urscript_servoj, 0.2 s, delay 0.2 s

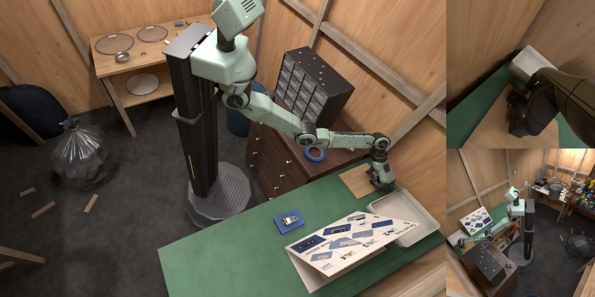R joints -19 52 44 -31 -75 59, 837 167 17, 0 0 -100, 80 -61 0, 27, tips 22 24 129, 22 88 130, 8 53 89, -14 48 80. Torso joints 558. Base. Camera 337 -665 1103, -24 51 -83, 90 43 1
servoj([-0.3346, 0.9005, 0.7717, -0.5410, -1.3170, 1.0293])
rq_move(194)
set_thumb([0.022, 0.024, 0.129])
set_index([0.022, 0.088, 0.130])
set_middle([0.008, 0.053, 0.089])
set_ring([-0.014, 0.048, 0.080])
set_torso([0.558])
set_base([0.000, 0.000, 0.0000])

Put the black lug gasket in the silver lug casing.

rq_move(216)
set_thumb([0.022, 0.030, 0.129])
set_index([0.023, 0.080, 0.131])
set_base([0.000, 0.000, 0.0003])
